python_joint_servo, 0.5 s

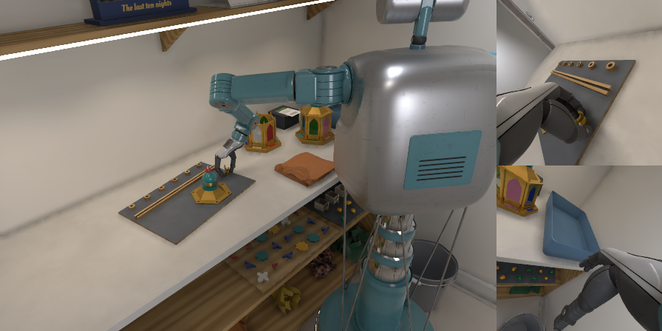R joints 10 26 -5 139 18 -101 23, 399 -253 142, 0 0 -100, 100 0 0, 96, tips 15 -12 123, 21 106 124, 4 106 125. L joints 88 72 -123 96 63 -84 155, 332 542 24, 0 0 -100, 48 -88 0, 24, tips 15 -28 124, 21 -66 125, 4 -67 125. Torso joints 349. Base. Camera -878 512 733, 87 -4 -50, -8 -100 -6
right.servo_j([0.172, 0.446, -0.095, 2.422, 0.323, -1.768, 0.398])
right.gripper.move(0.096)
right.move_thumb(0.015, -0.012, 0.123)
right.move_index(0.021, 0.106, 0.124)
right.move_middle(0.004, 0.106, 0.125)
left.servo_j([1.535, 1.250, -2.143, 1.682, 1.092, -1.461, 2.701])
left.gripper.move(0.024)
left.move_thumb(0.015, -0.028, 0.124)
left.move_index(0.021, -0.066, 0.125)
left.move_middle(0.004, -0.067, 0.125)
torso.move(0.349)
base.move(0.000, 0.000, 0.000)

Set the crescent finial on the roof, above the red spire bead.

left.gripper.move(0.012)
left.move_thumb(0.015, -0.033, 0.124)
left.move_index(0.021, -0.059, 0.125)
left.move_middle(0.004, -0.059, 0.125)
